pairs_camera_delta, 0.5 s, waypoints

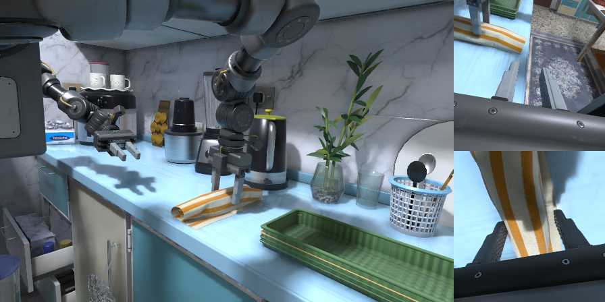R -4 114 755, -11 96 24, 70 25 -66, 68. L -271 12 796, 66 46 -60, -70 9 -71, 31. Camera 297, 5 -98 -19

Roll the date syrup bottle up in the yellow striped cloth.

R: position x=-2 y=+2 z=+1 rotation rx=-1.6 ry=+0.4 rz=-1.6 grip=-35 | L: position x=+0 y=+0 z=-1 rotation rx=+0.1 ry=+0.1 rz=+0.1
